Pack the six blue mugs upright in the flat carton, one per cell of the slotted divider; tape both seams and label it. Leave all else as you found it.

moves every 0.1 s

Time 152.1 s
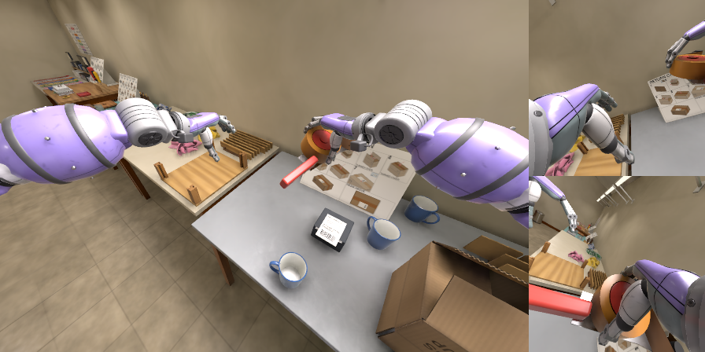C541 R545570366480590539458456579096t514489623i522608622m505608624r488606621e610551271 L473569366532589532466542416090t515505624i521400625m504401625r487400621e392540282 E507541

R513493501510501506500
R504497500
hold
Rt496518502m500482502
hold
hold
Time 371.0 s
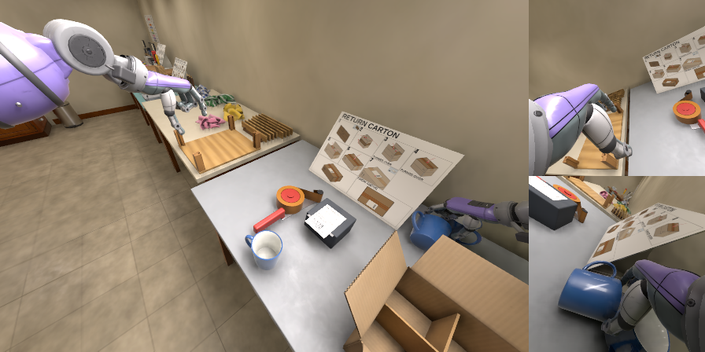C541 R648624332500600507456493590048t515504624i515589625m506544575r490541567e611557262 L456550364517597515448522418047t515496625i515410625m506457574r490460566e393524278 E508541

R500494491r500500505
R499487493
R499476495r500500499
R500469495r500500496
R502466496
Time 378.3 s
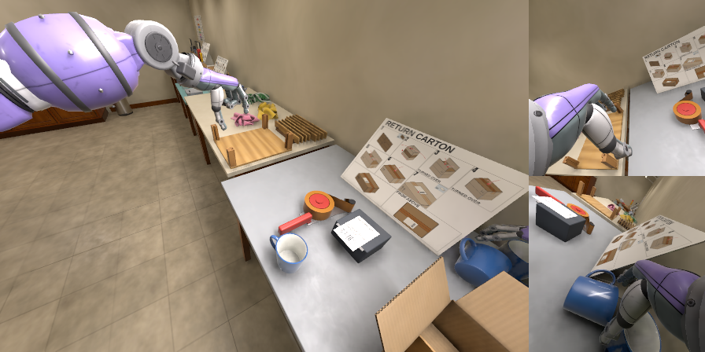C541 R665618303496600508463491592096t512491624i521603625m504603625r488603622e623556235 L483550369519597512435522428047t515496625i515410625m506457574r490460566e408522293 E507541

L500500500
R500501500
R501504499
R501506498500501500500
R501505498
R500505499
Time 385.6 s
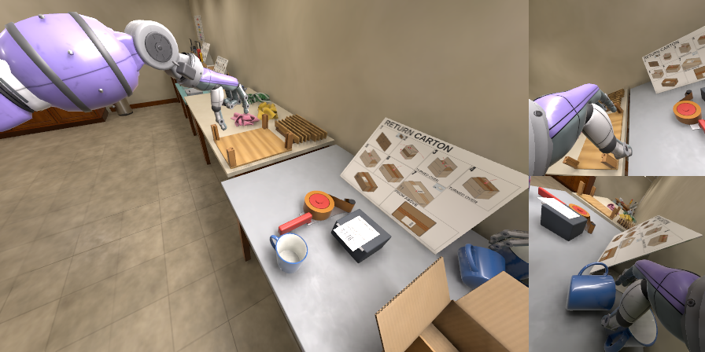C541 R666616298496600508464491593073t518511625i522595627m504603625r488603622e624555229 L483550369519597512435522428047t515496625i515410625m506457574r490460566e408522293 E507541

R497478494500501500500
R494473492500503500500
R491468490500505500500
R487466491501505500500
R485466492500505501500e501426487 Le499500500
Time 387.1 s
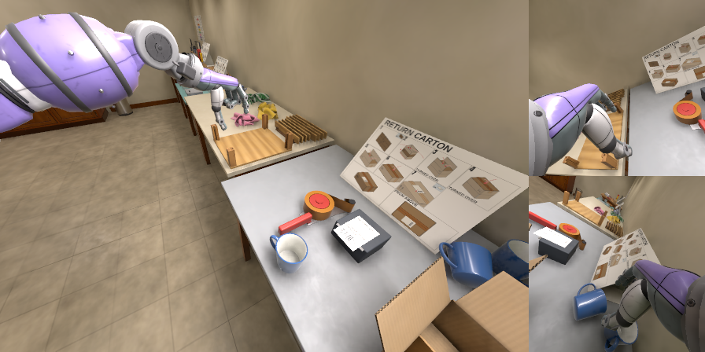C541 R657589290497600508477491597073t518511625i522594627m504603625r488603622e626515209 L483550369519597512435522428047t515496625i515410625m506457574r490460566e408522293 E507541

R482502512502498506500e503516498
R475501516502497508500e503517500
R469500520502496510500e503521502
R463497525503495510500e503523504
R455493530504494510500e504525509
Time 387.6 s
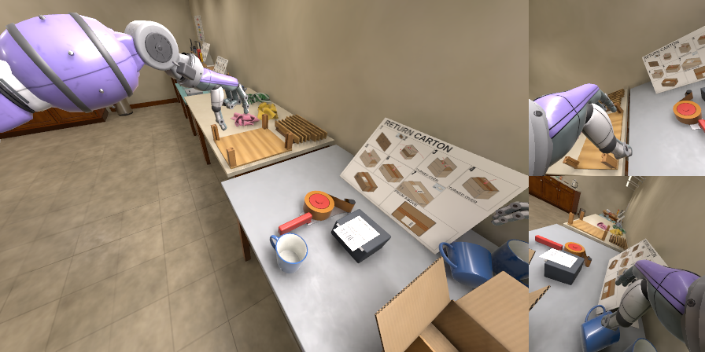C541 R641589300481597512473483595073t518511625i522594627m504603625r488603622e628526210 L483550369519597512435522428047t515496625i515410625m506457574r490460566e408522293 E507541

R451487534504492510500
R446481537504491509500
R444474537503490507500
R443467536504489505500e500517528
R442461535504489503500
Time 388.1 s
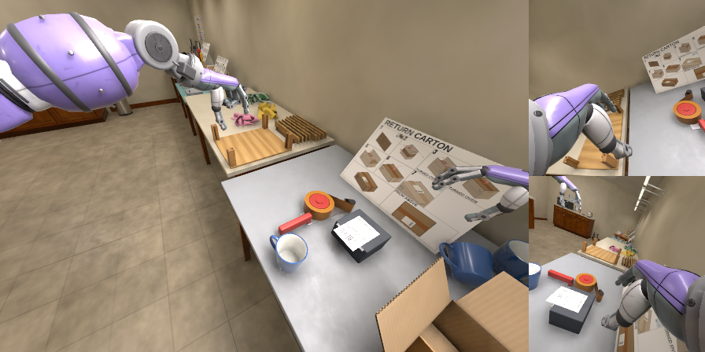C541 R613578318465593513461473588073t518511625i522594627m504603625r488603622e628538220 L483550369519597512435522428047t515496625i515410625m506457574r490460566e408522293 E507541

R439453534505489501500
R439450530506490498500e495501536
R445451523506491496500e494494534
R450450518506493495500
R456454513506495495500
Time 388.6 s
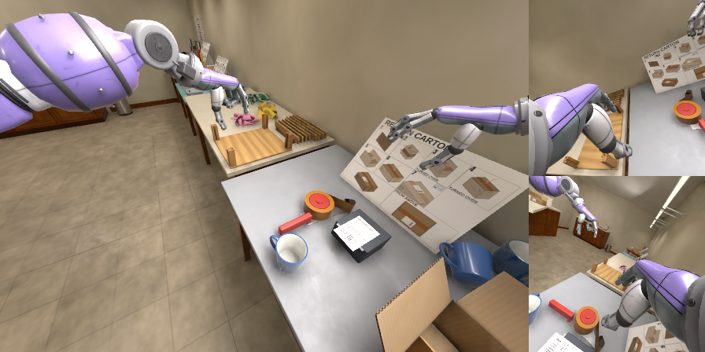C541 R583552333467593516445468577073t518511625i522594627m504603625r488603622e625538239 L483550369519597512435522428047t515496625i515410625m506457574r490460566e408522293 E507541

R460456509507496494500e492487526
R465461506506497494500e492485522
R471466503505498495500e493485517
R478474501505498496500
R485481500504499497500
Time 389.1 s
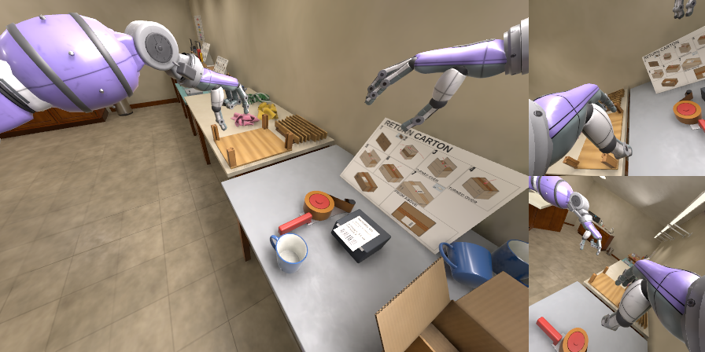C541 R567534336475594523438467571073t518511625i522594627m504603625r488603622e621531251 L483550369519597512435522428047t515496625i515410625m506457574r490460566e408522293 E507541

R491488500
hold
R499499500
hold
hold
B500500499
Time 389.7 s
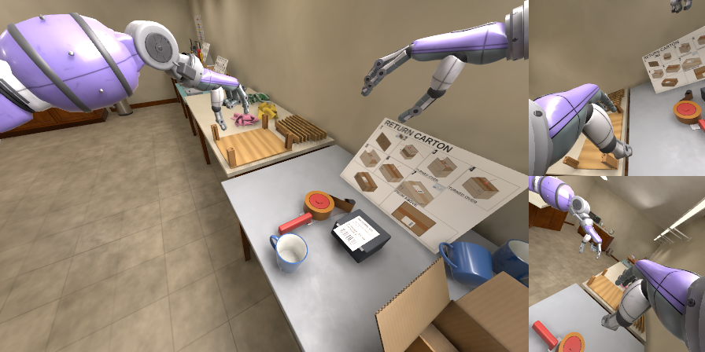C541 R563530337477594525437466570073t518511625i522594627m504603625r488603622e621530252 L483550369519597512435522428047t515496625i515410625m506457574r490460566e408522293 E507541

B500500494
B500501487
B500501480
B501501473
B501502466
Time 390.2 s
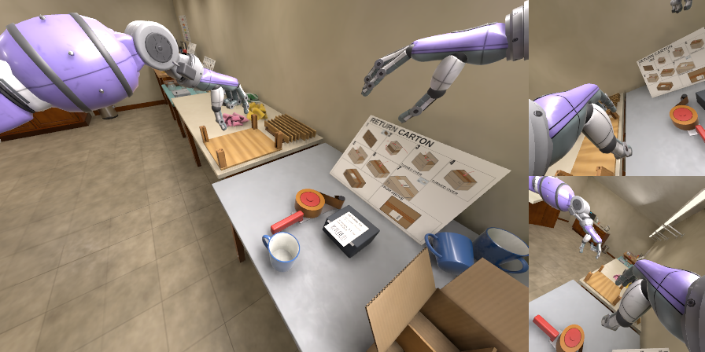C541 R563530337477594525437466570073t518511625i522594627m504603625r488603622e621530252 L483550369519597512435522428047t515496625i515410625m506457574r490460566e408522293 E508541

B501502459
B501503453
B501503448
B501503442
B501503437
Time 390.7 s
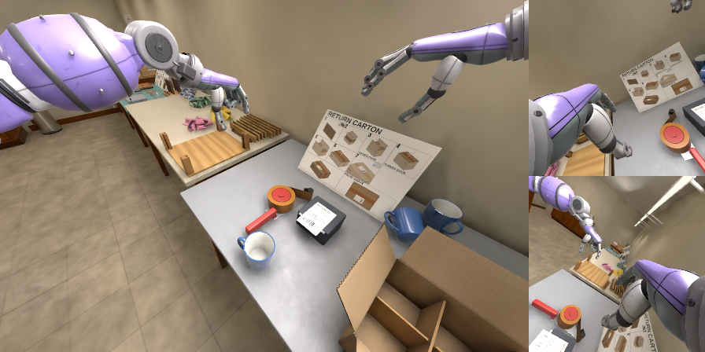C541 R563530337477594525437466570073t518511625i522594627m504603625r488603622e620530255 L483550369519597512435522428047t515496625i515410625m506457574r490460566e406522291 E507541

B501503432
B502504427
B502504424
B502504422
B501504418
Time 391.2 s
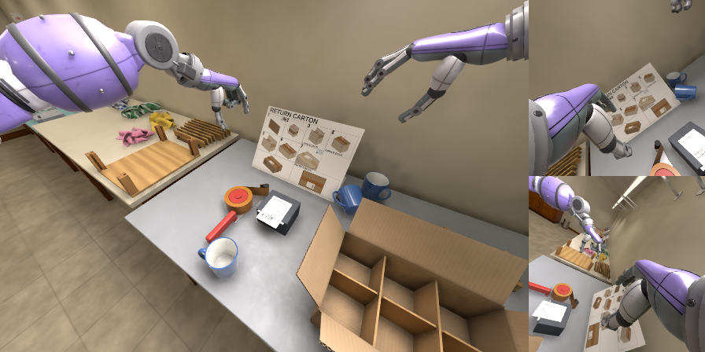C541 R563530337477594525437466570073t518511625i522594627m504603625r488603622e620530256 L483550369519597512435522428047t515496625i515410625m506457574r490460566e406522290 E507541

B501504418
B502504414
B502504416
B502505413
B502505414
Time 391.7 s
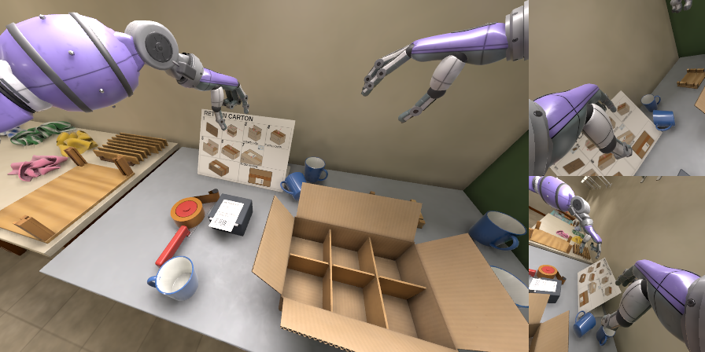C541 R563530337477594525437466570073t518511625i522594627m504603625r488603622e621530252 L483550369519597512435522428047t515496625i515410625m506457574r490460566e408522293 E507541

B502504415
B502504418
B502504421
B501504423
B501503428
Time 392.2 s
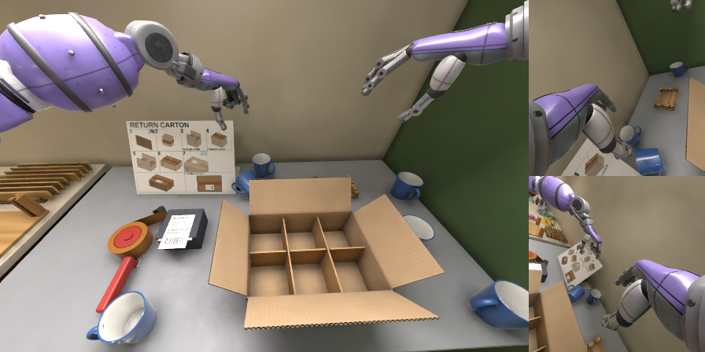C541 R563530337477594525437466570073t518511625i522594627m504603625r488603622e621530252 L483550369519597512435522428047t515496625i515410625m506457574r490460566e408522293 E507541

B501503431
B502504436
B501503442
B501503446
B501502452
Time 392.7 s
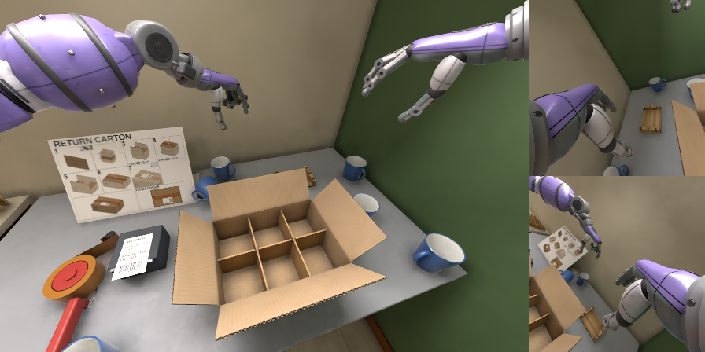C541 R563530337477594525437466570073t518511625i522594627m504603625r488603622e620530254 L483550369519597512435522428047t515496625i515410625m506457574r490460566e406522291 E507541

B501502459
B501502465
B500502472
B500501479
B500501486
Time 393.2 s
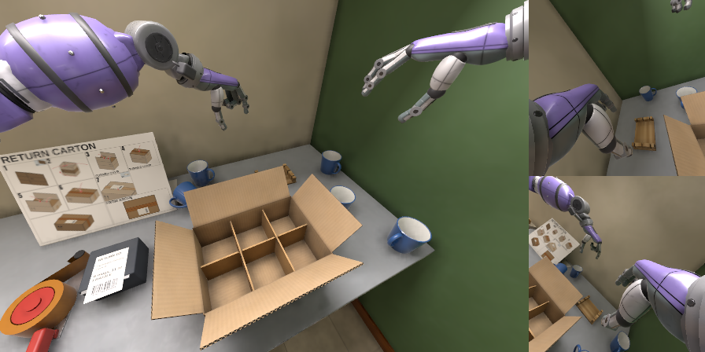C541 R563530337477594525437466570073t518511625i522594627m504603625r488603622e620530253 L483550369519597512435522428047t515496625i515410625m506457574r490460566e407522293 E507541

hold
hold
hold
hold
hold
hold
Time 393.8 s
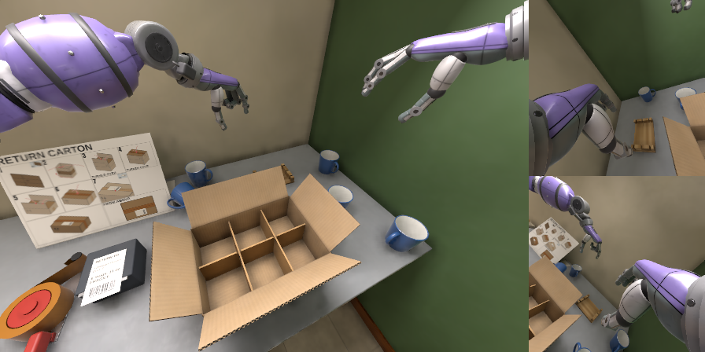C541 R563530337477594525437466570073t518511625i522594627m504603625r488603622e621530252 L483550369519597512435522428047t515496625i515410625m506457574r490460566e408522293 E507541

Lt500502500i501497501m500500507r500501502
Lt500508500i503491500m499492527r500501518
Lt500513499i505487499m498466545r498485543
Lt500513498i505491499m498444541r497453552
Li502495500m499451522r497440535
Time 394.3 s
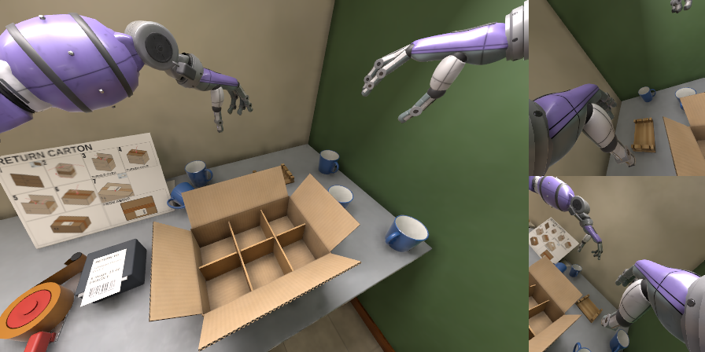C541 R563530337477594525437466570073t518511625i522594627m504603625r488603622e621530252 L483550369519597512435522428088t515509624i520397625m504415625r487432619e408522293 E507541

Lt500504499i501496499m499473504r500454512
Lm500487500r501476500
Lr500488498
Lm500495500
Lr500497499
hold
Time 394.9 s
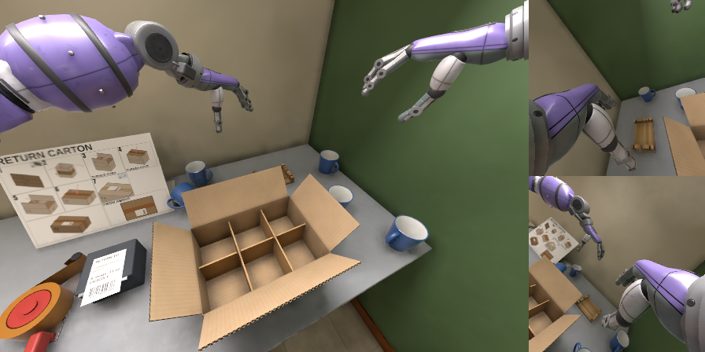C541 R563530337477594525437466570073t518511625i522594627m504603625r488603622e621530252 L483550369519597512435522428096t515512623i520397625m504394625r487393622e408522293 E507541

Lt500497501i501501500m500503500r500502500
L491509501498499503500r500503500
L478523503494498506500m500503500r500503500
L468533504491497509500i500497499
L466535504490497510500
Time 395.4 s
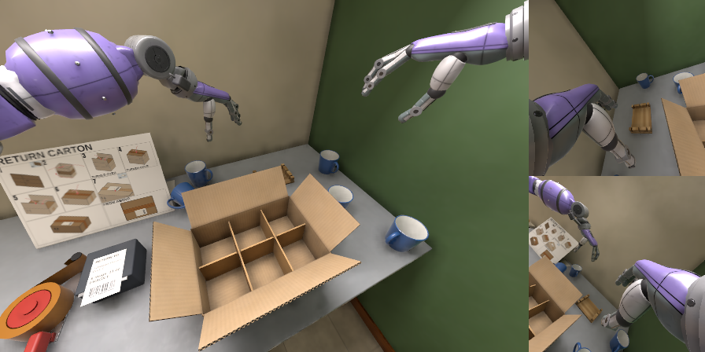C541 R563530337477594525437466570073t518511625i522594627m504603625r488603622e621530252 L473560370509600503436508424095t515509624i521401626m504397625r488397622e407524293 E507541

L467534504491497510500
L467534504491497510500
L466535504491497509500e503504503
L467535504491497509500
L466534504492497508500
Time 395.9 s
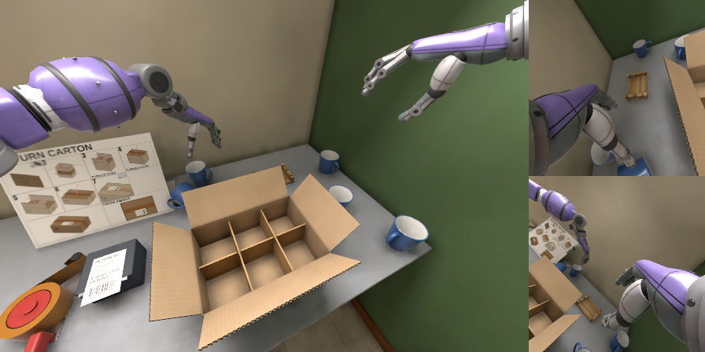C541 R563530337477594525437466570073t518511625i522594627m504603625r488603622e621530252 L455579372493599486440485421095t515509624i521401626m504397625r488397622e408527294 E507541

L466535504492498507500
L466535504493498507500
L467535504493498507500
L466535504493498507500
L467535504493498507500
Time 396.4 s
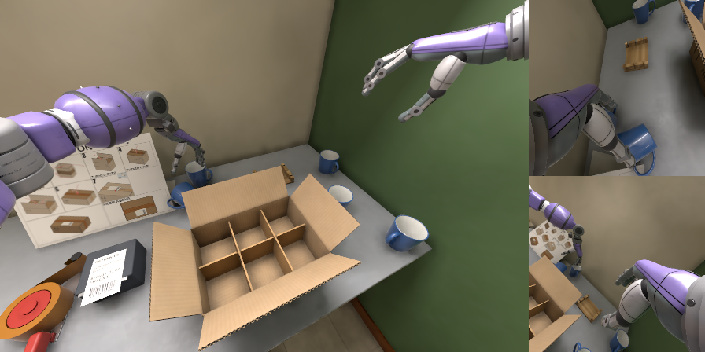C541 R563530337477594525437466570073t518511625i522594627m504603625r488603622e621530252 L438596373483595474445469422095t515509624i521401626m504397625r488397622e413535297 E507541

L474526503495498505500
L488512501
hold
hold
L501502500
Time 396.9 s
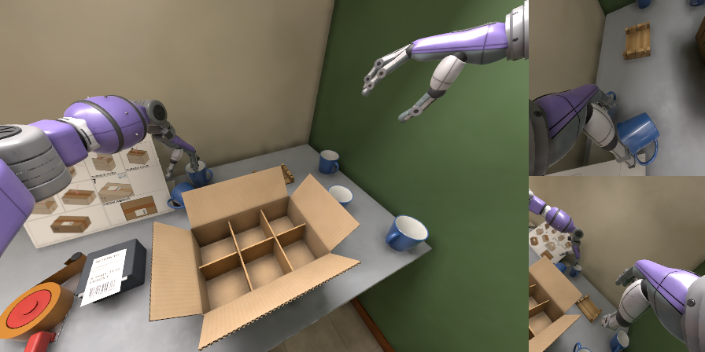C541 R563529337477594525437466570073t518511625i522594627m504603625r488603622e621530252 L431603374479593469448463423095t515509624i521401626m504397625r488397622e416538299 E507541

L503515499499501501500
L505529497498503502500
L505534496498503501500e510513504
L503533495498502501500
L499528493
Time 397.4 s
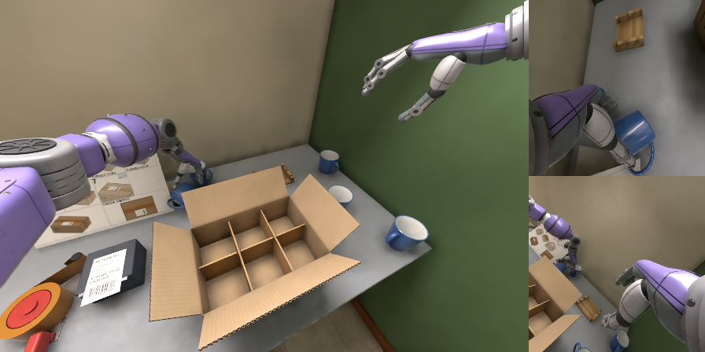C541 R563530337477594525437466570073t518511625i522594627m504603625r488603622e621530252 L432618371476591467446459426095t515509624i521401626m504397625r488397622e420543301 E507541

L496526492
L494521493
L495519493
L496516494
L496514495
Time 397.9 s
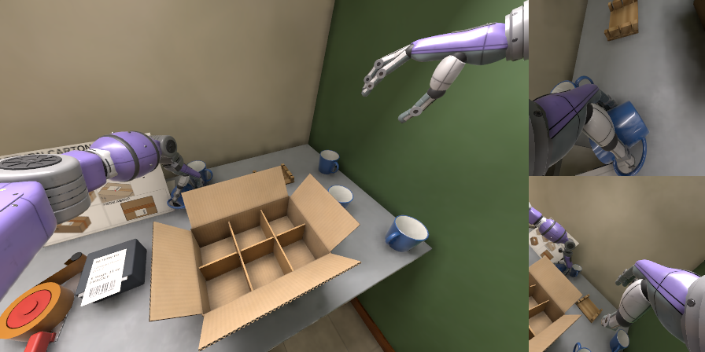C541 R563530337477594525437466570073t518511625i522594627m504603625r488603622e621530252 L430627368476591467446459426095t515509624i521401626m504397625r488397622e418549299 E507541

L497508497
hold
L500500500
Li500496499
Lt500496500i500498499m500503500r500502500
Lt500490500i500504499m500508500r500508500
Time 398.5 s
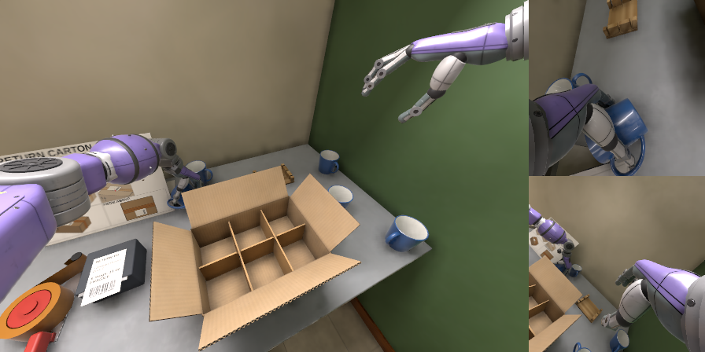C541 R563530337477594525437466570073t518511625i522594627m504603625r488603622e621530252 L429629367476591467446459426096t515509624i521399626m504397625r488397622e418550298 E507541

Lt500487500i500511500m500512500r500512500
Lt500488500i500511500m500512500r500512500
Lt500494500i500504500m500505500r500503500
Lt500491500i500502500m500501500
Lt500476499i500510501m500505500r500502500
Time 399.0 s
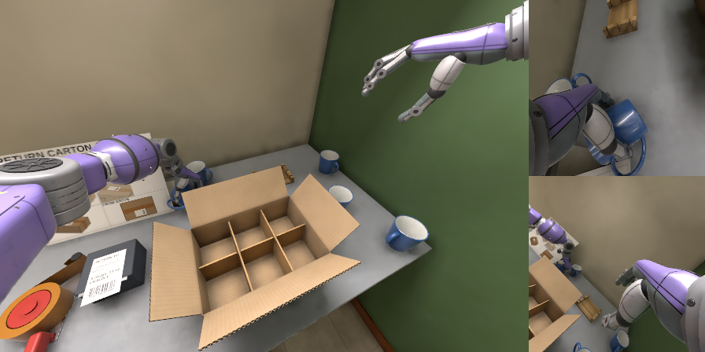C541 R563530337477594525437466570073t518511625i522594627m504603625r488603622e621530252 L429629367476591467446459426075t516498624i521408625m504407625r487407622e418550298 E507541

Lt501463495i500518500m500510499r500505500
Lt502459494i500522500m500512499r500506500
Lt502460493i499523499m500514499
Lr501507500
Lt501460493
Lt501461493i500522499m501513499
Lt501463494i500521499
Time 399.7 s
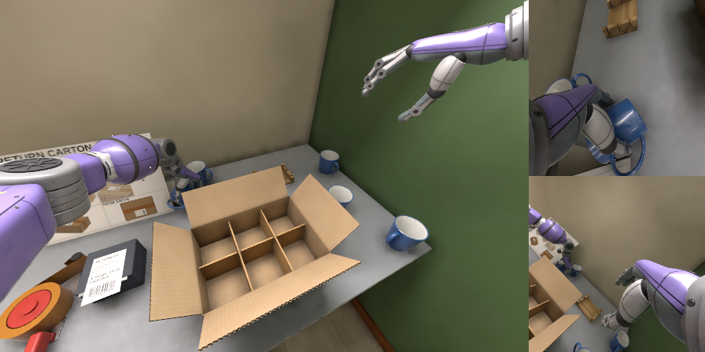C541 R563530337477594525437466570073t518511625i522594627m504603625r488603622e621530252 L429629367476591467446459426072t516495624i521409625m504407625r488407621e418550298 E507541

Lt500464494i500520499m501512499
Lt500465495i500519500
Lt500466495i500518500m500511499r500506500
Lt500467496
hold
L500499500t499468496
L502493498
L503485497t499467496
L504480496
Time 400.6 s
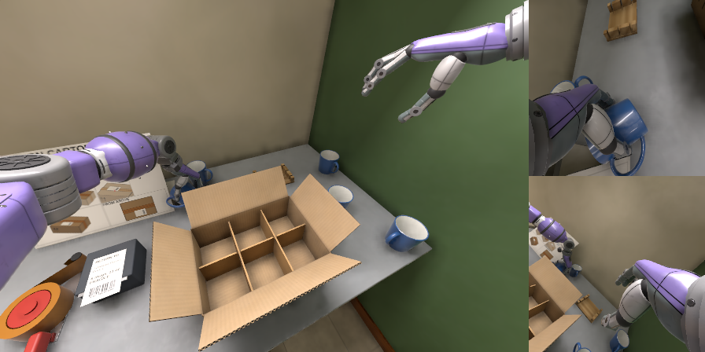C541 R563530337477594525437466570073t518511625i522594627m504603625r488603622e621530252 L430625366476591467446459426072t515495624i521409626m504407625r487406621e416548297 E507541

L504476496
L503471496e488481495
L501466496t500466495e488479495
L501464495e488481494
L501464495e489483493
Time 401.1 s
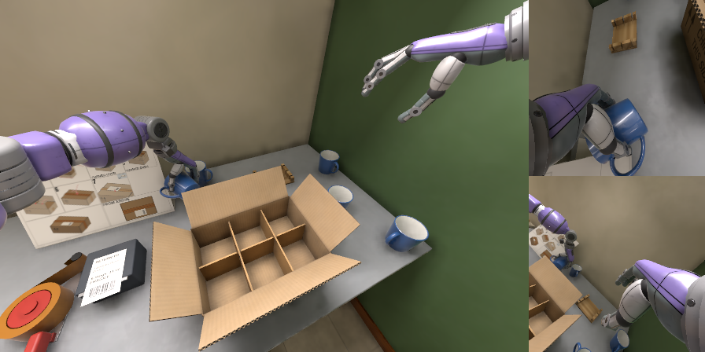C541 R563530337477594525437466570073t518511625i522594627m504603625r488603622e621530252 L431609364476591467446459426072t515495624i521409626m504407625r487406621e409539295 E507541

L501463495e491483495
L500461495e492482495
L499456493
L498449491
L497447490
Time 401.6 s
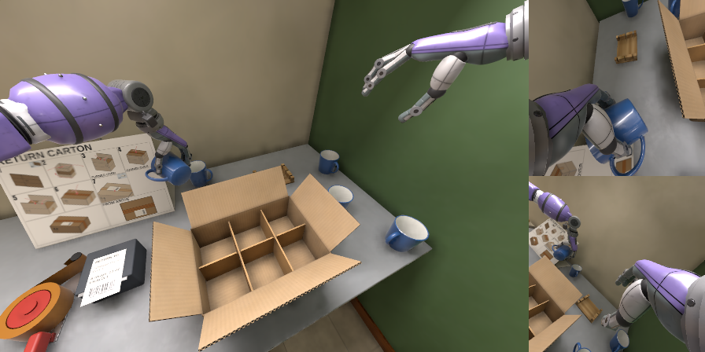C541 R563530337477594525437466570073t518511625i522594627m504603625r488603622e621530252 L431586360476591467446459426072t515495624i521409626m504407625r487406621e404529291 E507541

L496446490
L496448490e495479492
L497450486e494480491
L498462472e484487481
L498476457e476496472
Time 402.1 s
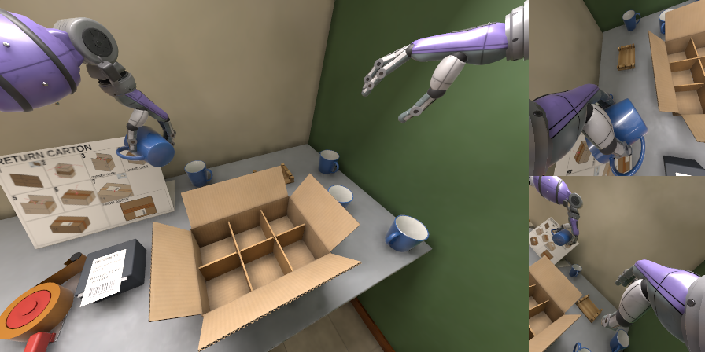C541 R563530337477594525437466570073t518511625i522594627m504603625r488603622e620530252 L429562349476591467446459426072t515495624i521409626m504407625r487406621e398520284 E507541

L498482450e473500466
L498485453
L499489470
L500497490
hold
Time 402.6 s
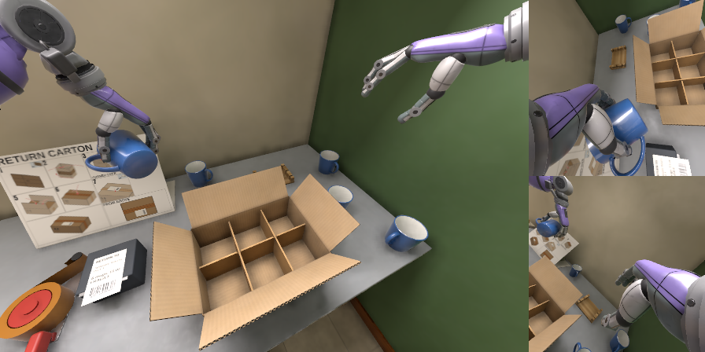C541 R563530337477594525437466570073t518511625i522594627m504603625r488603622e621530252 L428557334476591467446459426072t515495624i521409626m504407625r487406621e389521272 E507541

hold
hold
hold
B496499504
B486494517
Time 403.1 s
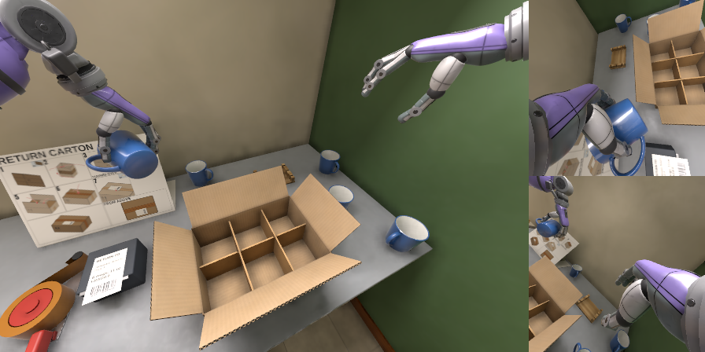C542 R563530337477594525437466570073t518511625i522594627m504603625r488603622e621530251 L428557334476591467446459426072t515495624i521409626m504407625r487406621e389521272 E507541

B472487534
B459481549
B451477559
L501497496 B450476560
B454477557
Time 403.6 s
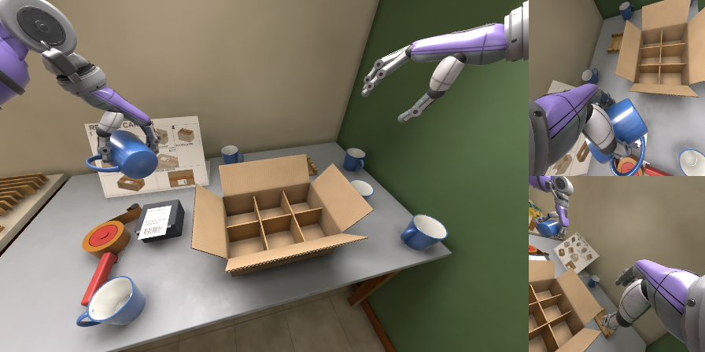C541 R563530337477594525437466570073t518511625i522594627m504603625r488603622e621530253 L428557334476591467446459426072t515495624i521409626m504407625r487406621e390521278 E508541

B463482546
B475488531
B489495513
Lt499466495i499518500m501511499r501507501 B491498512
B480498524
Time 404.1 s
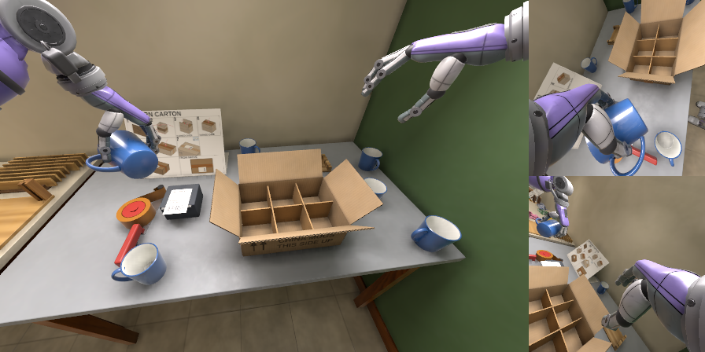C541 R563530337477594525437466570073t518511625i522594627m504603625r488603622e621530252 L428557334476591467446459426072t515495624i521409626m504407625r488406621e389521271 E507541

B463495542
B451492554
Lr501506500 B445491561
B446491559
B453492551
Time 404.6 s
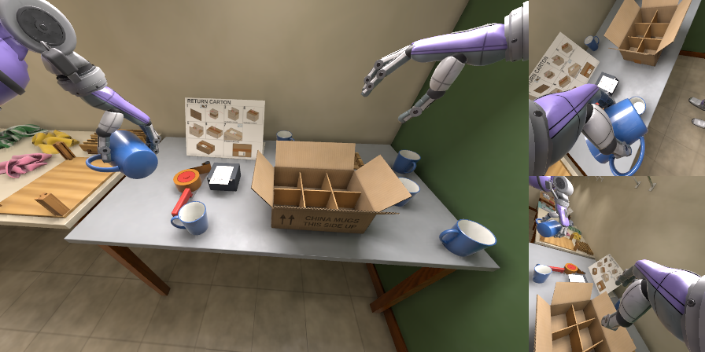C541 R563530337477594525437466570073t518511625i522594627m504603625r488603622e622530253 L428557334476591467446459426072t515495624i521409626m504407625r488406621e390521277 E508541

B465494539
B481497522
hold
hold
hold
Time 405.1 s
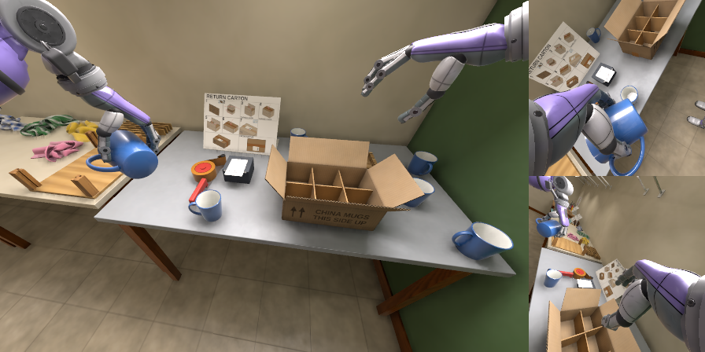C542 R563530337477594525437466570073t518511625i522594627m504603625r488603622e621530251 L428557334476591467446459426072t515495624i521409626m504407625r488406621e389521271 E507541

hold
hold
hold
hold
hold
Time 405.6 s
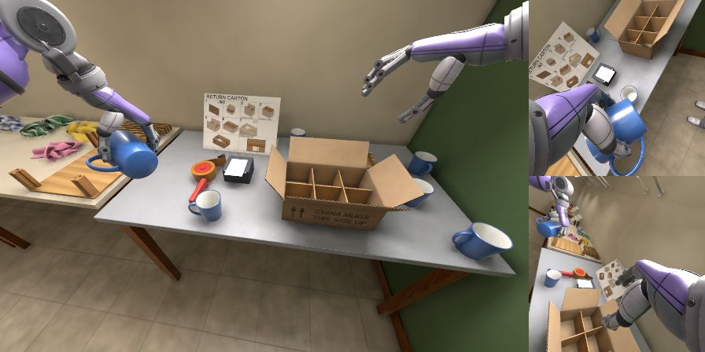C541 R563530337477594525437466570073t518511625i522594627m504603625r488603622e621530252 L428557334476591467446459426072t514495624i521409626m504407625r488406621e389521272 E507541

Lt501466495r500507501
hold
L509499504503503501500
L525499510509507502500
L537499514514510503500r500506500
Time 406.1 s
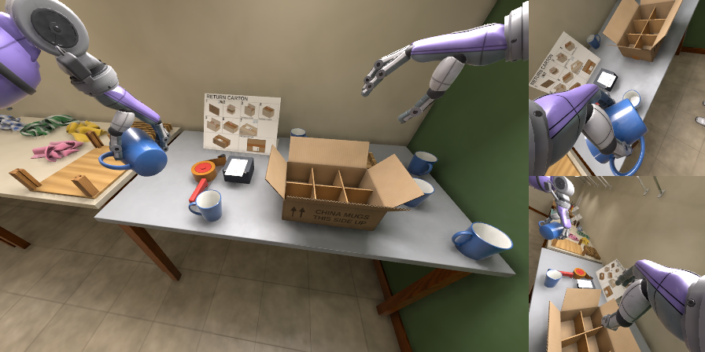C541 R563530337477594525437466570073t518511625i522594627m504603625r488603622e621530252 L433557336473593474443463426072t515495624i521408626m504407625r488406622e390521274 E507541

L541498516515511503500
L540498516515512502500
L540499516515512502500
L539500515515512503500e513494514
L541499516516512503500
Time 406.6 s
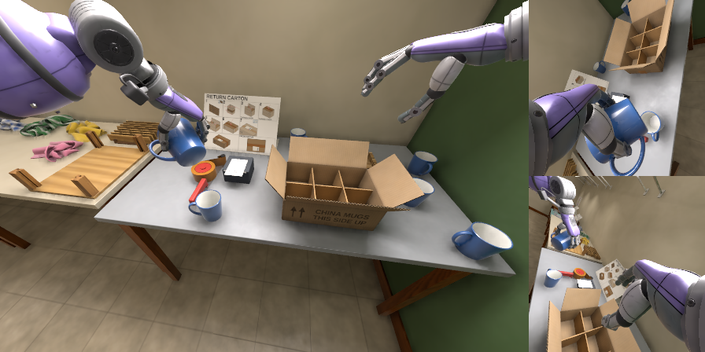C541 R563530337477594525437466570073t518511625i522594627m504603625r488603622e621530252 L456557347465593510428480433072t515495624i521408626m504407625r487406622e396519282 E507541

L540499516516512502500
L539500515515511502500
L539500516515511503500
L540500516516512503500
L540500516516512502500e518499515
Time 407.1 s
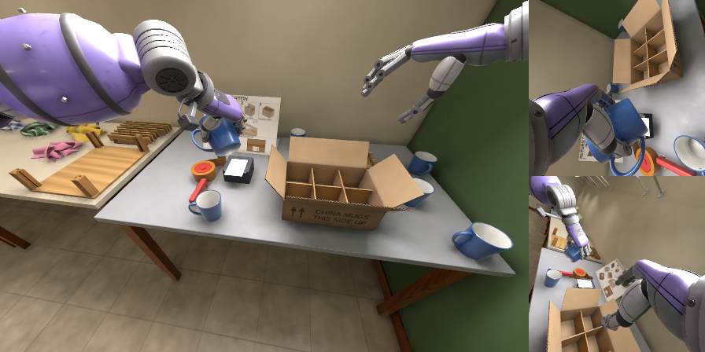C541 R563530337477594525437466570073t518511625i522594627m504603625r488603622e621530252 L478557357467584543416494446072t515495624i521408626m504407625r487406622e405519291 E507541

L538501516515512502500
L530503510515512503500
L514509498515511503500
L503512490516512503500
L499513487516512503500
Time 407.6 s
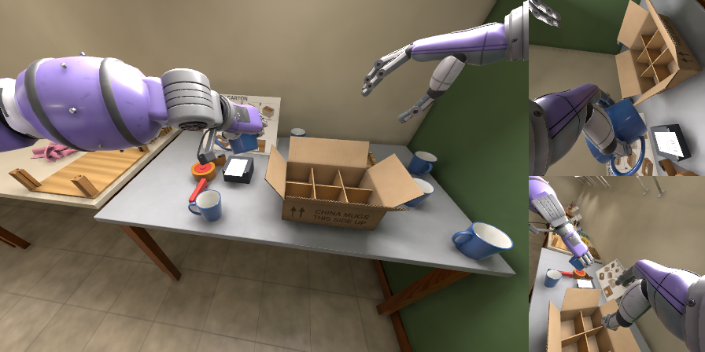C541 R563530337477594525437466570073t518511625i522594627m504603625r488603622e621530252 L488560359475566571406502465072t516495624i521408626m504407625r487406622e408522293 E507541

L500513487515512503500
L500514488515511503500
L500514488515511503500
L500513488515512503500
L500513488515512503500
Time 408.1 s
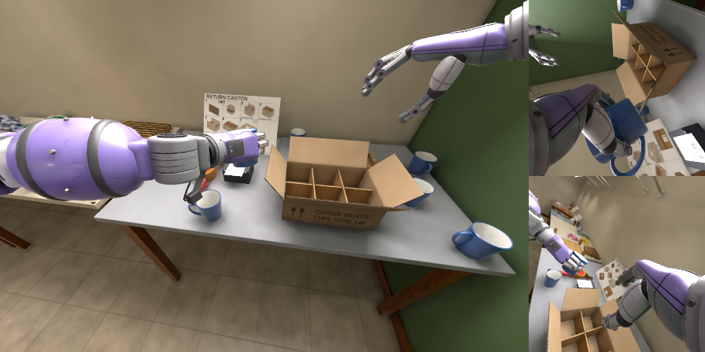C541 R563530337477594525437466570073t518511625i522594627m504603625r488603622e621530252 L489566353490542590401504487072t516495624i521408626m504407625r487406622e400533287 E507541

L500514488515512503500
L501513490515511503500
L500513490515511503500
L500513490515512503500
L500513490515512503500t499467495r501506501e492517485
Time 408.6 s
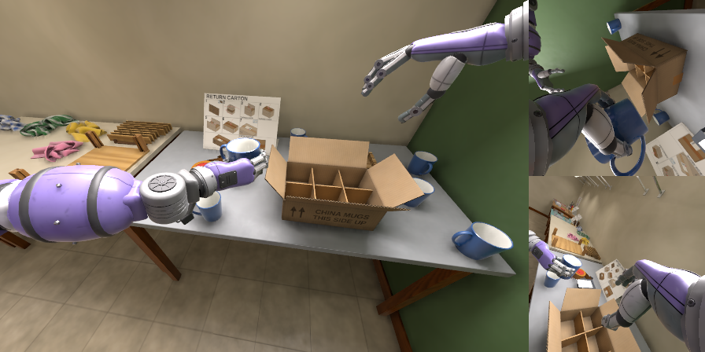C541 R563530337477594525437466570073t518511625i522594627m504603625r488603622e621530252 L490572348507519598400500507072t516495624i521408626m504407625r487406622e394544279 E507541

L500511491513509502500e494513489
Le497507494
hold
hold
Lt499468496m500511499r500505500
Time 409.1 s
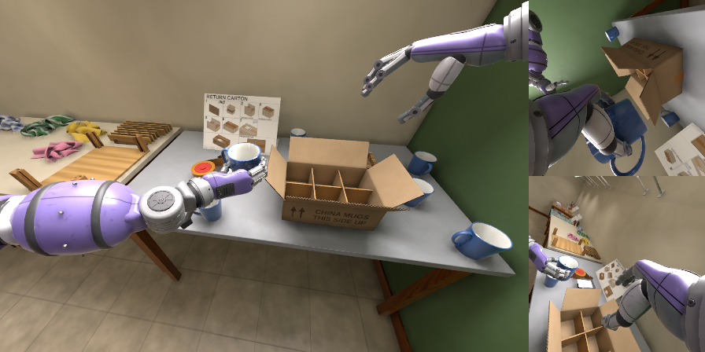C541 R563530337477594525437466570073t518511625i522594627m504603625r488603622e621530252 L490575346515508599401497515072t516495624i521408626m504407625r488406622e392547276 E507541

L498512500
L495534501499500498500
L494550501499500497500e504528494
L493555500499500497500e506529494
L494550500499500498500e508526495
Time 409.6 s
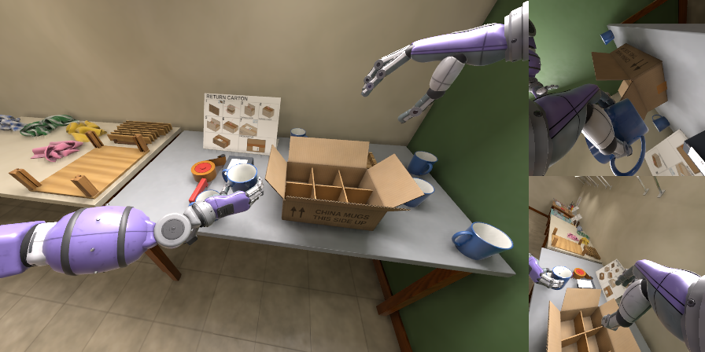C541 R563530337477594525437466570073t518511625i522594627m504603625r488603622e621530252 L487596346515509598401501515072t516495624i521408626m504407625r488406622e394558274 E507541

L497547499e510524498
L499543500e511521501
L500542500e513520502
L500538500e513518502
L500535499e513516502
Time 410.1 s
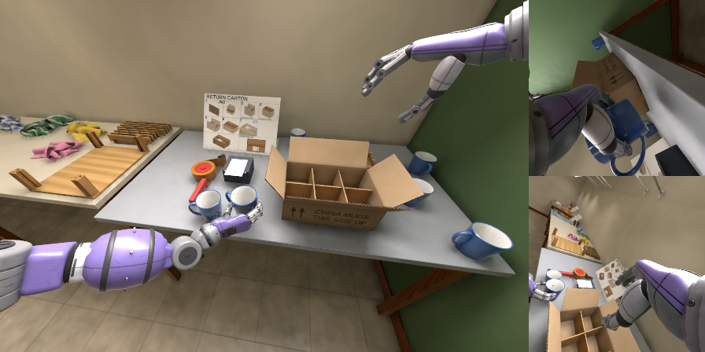C541 R563530337477594525437466570073t518511625i522594627m504603625r488603622e621530252 L487619346515510598401501515072t516495624i521408626m504407625r488406622e400569274 E507541

L500529500
L500523500
L500515500
hold
L500501500t498468496i500518500
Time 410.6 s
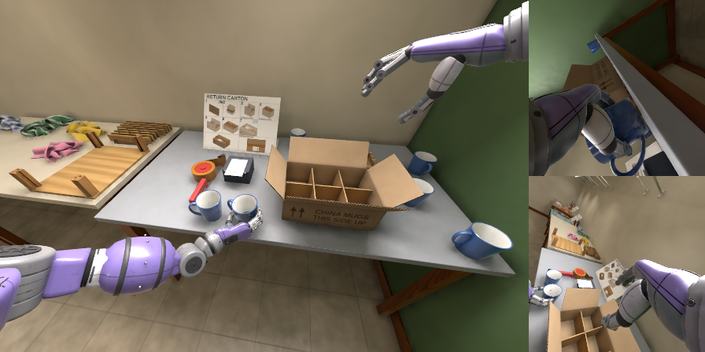C541 R563530337477594525437466570073t518511625i522594627m504603625r488603622e621530252 L487627346515510598401501515072t516495624i521408626m504407625r488406622e404574275 E507541

hold
hold
L500501500
L500502500
L500504499
